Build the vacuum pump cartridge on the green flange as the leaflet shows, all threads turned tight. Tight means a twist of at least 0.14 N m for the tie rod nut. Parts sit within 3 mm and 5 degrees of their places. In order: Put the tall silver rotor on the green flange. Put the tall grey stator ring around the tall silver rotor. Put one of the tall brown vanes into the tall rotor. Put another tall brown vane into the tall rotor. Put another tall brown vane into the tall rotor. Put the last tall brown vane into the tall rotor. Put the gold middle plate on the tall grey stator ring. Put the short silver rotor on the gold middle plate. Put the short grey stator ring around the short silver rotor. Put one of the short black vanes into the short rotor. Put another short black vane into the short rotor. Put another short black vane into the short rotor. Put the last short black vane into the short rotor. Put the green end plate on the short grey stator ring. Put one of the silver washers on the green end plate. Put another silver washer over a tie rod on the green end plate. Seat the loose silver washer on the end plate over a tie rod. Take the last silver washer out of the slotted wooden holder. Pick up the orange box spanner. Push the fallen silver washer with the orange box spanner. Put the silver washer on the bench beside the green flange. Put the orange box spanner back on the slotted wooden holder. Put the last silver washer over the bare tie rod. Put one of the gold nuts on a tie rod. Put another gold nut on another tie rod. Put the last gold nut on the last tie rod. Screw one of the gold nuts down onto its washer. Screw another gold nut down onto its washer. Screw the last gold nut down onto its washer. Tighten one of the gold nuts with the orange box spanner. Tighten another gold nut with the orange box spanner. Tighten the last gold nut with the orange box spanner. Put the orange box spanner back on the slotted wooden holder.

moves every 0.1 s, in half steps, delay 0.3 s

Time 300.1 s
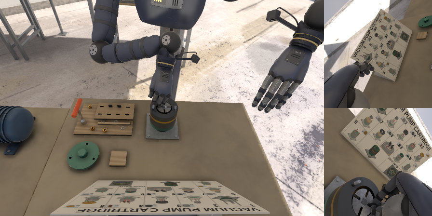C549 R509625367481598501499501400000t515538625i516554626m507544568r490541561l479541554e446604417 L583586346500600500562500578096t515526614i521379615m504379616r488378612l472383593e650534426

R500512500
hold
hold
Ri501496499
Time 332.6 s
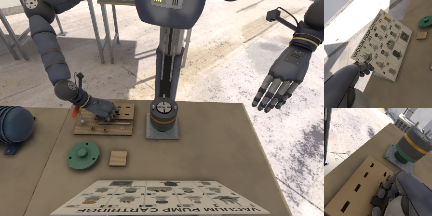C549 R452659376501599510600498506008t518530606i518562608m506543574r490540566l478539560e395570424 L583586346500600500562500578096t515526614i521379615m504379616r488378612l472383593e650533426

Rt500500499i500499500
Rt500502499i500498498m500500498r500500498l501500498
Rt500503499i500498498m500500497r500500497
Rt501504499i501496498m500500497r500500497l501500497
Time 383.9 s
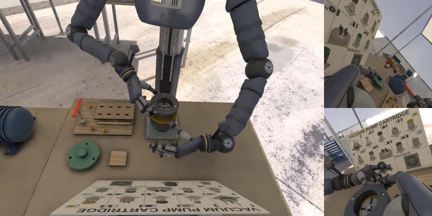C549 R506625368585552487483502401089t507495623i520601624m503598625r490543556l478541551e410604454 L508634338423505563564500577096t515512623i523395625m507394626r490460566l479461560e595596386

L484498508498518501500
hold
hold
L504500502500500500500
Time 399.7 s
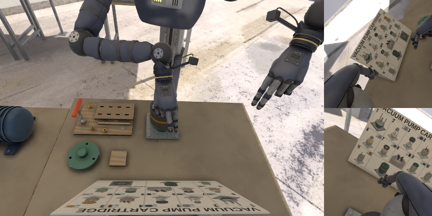C549 R520626353517598501503500400096t515488623i524606624m506606626r490540566l479539559e434588404 L583586345500600500562500578096t515512623i523395625m507394626r490460566l479461560e650535425

R498506501
R500504500
R500502500
R500502500
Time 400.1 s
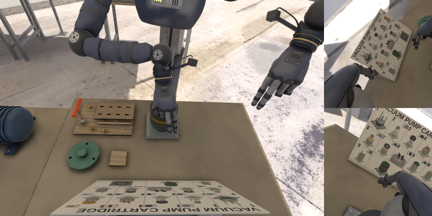C549 R520628353517598501503500400096t515488623i524606624m506606626r490540566l479539559e434589405 L583586345500600500562500578096t515512623i523395625m507394626r490460566l479461560e650535425

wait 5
R500502500
hold
hold
R498502501
R496502501
R496502501
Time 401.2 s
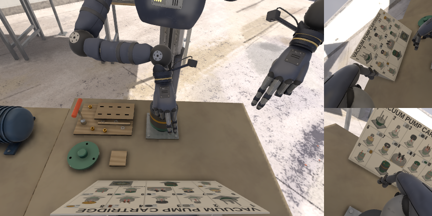C549 R520628353517598501503501400096t515488623i524606624m506606626r490540566l479539559e434589405 L583586346500600500562500578096t515512623i523395625m507394626r490460566l479461560e650535425

R496502501
R496502501
R496502501t499501500
R496502501t498501499
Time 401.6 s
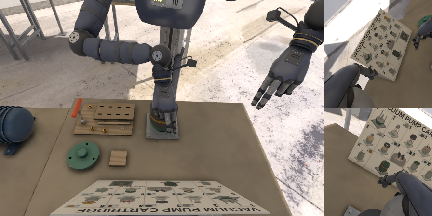C549 R519628353517598501502501400096t516487623i524606624m506606626r490540566l479539559e434589405 L583586346500600500562500578096t515512623i523395625m507394626r490460566l479461560e650535425

R496502501
hold
R497500499t497499499
Rt497497499e496494498
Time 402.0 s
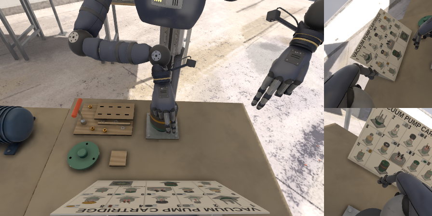C549 R518629353517598501502501400096t516488622i524606624m506606626r490540566l479539559e433589406 L583586346500600500562500578096t515512623i523395625m507394626r490460566l479461560e650535425

Rt497497499
hold
hold
hold
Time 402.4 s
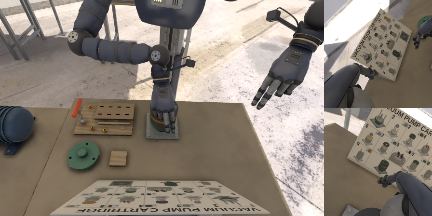C549 R518628353517598501502500400096t514485621i524606624m506606626r490540566l479539559e432588405 L583586345500600500562500578096t515512623i523395625m507394626r490460566l479461560e650535425

hold
hold
Rt501500500
hold
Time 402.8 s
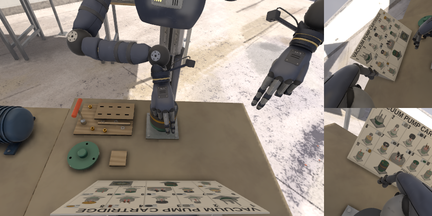C549 R518629353517598501502500400096t513485621i524606624m506606626r490540566l479539559e432588405 L583586346500600500562500578096t515512623i523395625m507394626r490460566l479461560e650535425

hold
hold
hold
hold
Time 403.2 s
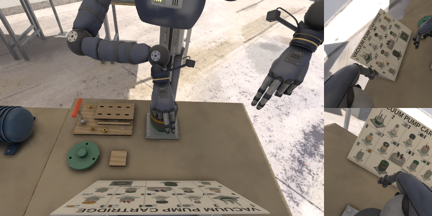C549 R518629353517598501503500400096t514484621i524606624m506606626r490540566l479539559e432588405 L583586346500600500562500578096t515512623i523395625m507394626r490460566l479461560e650535425

Rt501500500
hold
hold
hold
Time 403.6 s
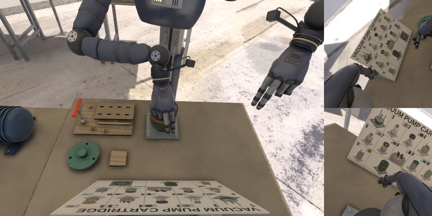C549 R518629353517598501503500400096t514484621i524606624m506606626r490540566l479539559e432588405 L583586346500600500562500578096t515512623i523395625m507394626r490460566l479461560e650535425

hold
hold
hold
R501498502
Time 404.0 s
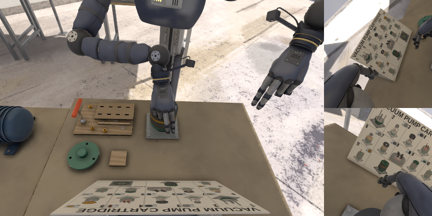C549 R518629353517598501503500400096t515484620i524606624m506606626r490540566l479539559e432588405 L583586346500600500562500578096t515512623i523395625m507394626r490460566l479461560e650535425

R501496502
R500496500t500501501
R502492499t500503502
R502490496t500503502
R500490486
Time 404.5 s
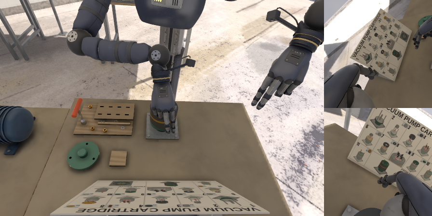C549 R518628353517598501503500400096t515484621i524606624m506606626r490540566l479539559e432588405 L583586346500600500562500578096t515512623i523395625m507394626r490460566l479461560e650535425

R495490475
R486494473
R481498476
R480504485
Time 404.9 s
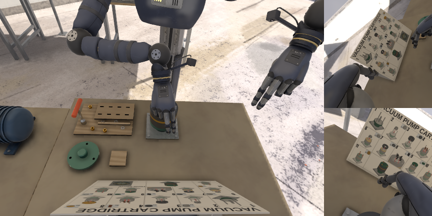C549 R518626349517598501503500400096t515488623i524606624m506606626r490540566l479539559e433587404 L583586346500600500562500578096t515512623i523395625m507394626r490460566l479461560e650535425

R480506492
R487506499
R496504501
hold
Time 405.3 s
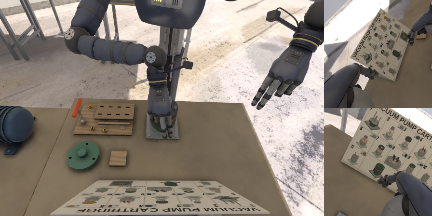C549 R514626346517598501503500400096t515487623i524606624m506606626r490540566l479539559e431586404 L583586345500600500562500578096t515512623i523395625m507394626r490460566l479461560e650535425

hold
hold
R498482501
R497462502e492482488
R486450507498500497500e478478493
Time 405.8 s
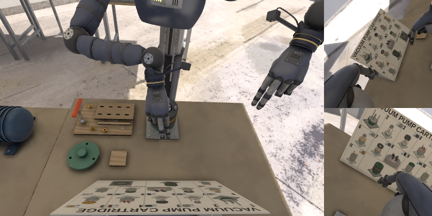C549 R513627346517598501503500400096t515487623i524606624m506606626r490540566l479539559e430586405 L583586345500600500562500578096t515512623i523395625m507394626r490460566l479461560e650535425

R468450514500500493500
R448456523500500490500
R435466529501500487500
R438474530501500487500
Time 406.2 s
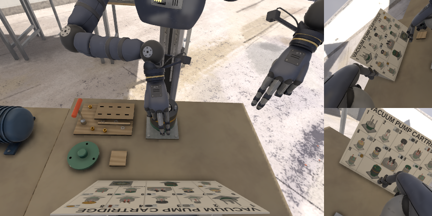C549 R511619347519598500502499400096t515487623i524606624m506606626r490540566l479539559e425583404 L583586345500600500562500578096t515512623i523395625m507394626r490460566l479461560e650535425

R448478526500500490500
R460482520502500492500
R473488514501500494500
R487494506
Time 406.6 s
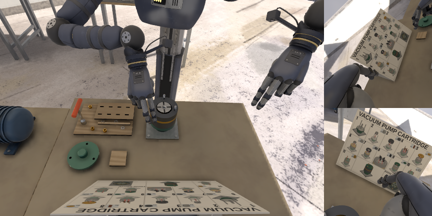C549 R497611354528596500502499400096t515487623i524606624m506606626r490540566l479539559e411581413 L583586346500600500562500578096t515512623i523395625m507394626r490460566l479461560e650535425

hold
hold
hold
Ri499500500m500493500
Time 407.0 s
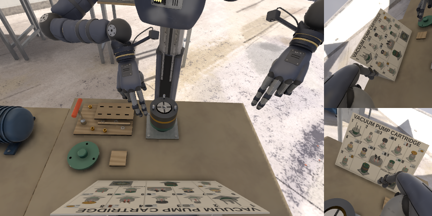C549 R494609356531595500502500400096t515487623i524606624m506606626r490540566l479539559e407580417 L583586346500600500562500578096t515512623i523395625m507394626r490460566l479461560e650535425

Ri496500500m499470495
Ri493500499m499447475
Ri493500499m500449459
Rm501471457
hold
